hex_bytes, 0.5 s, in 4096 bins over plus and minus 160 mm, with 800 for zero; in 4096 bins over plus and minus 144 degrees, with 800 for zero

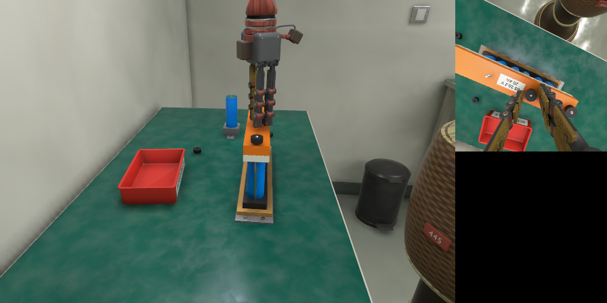R 67 242 666, 1 100 0, 35 0 -94, 34. Base. Camera 444, -1 45 89, 100 1 0

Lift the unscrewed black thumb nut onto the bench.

7FB8007FC7FF80186BE4C800800800
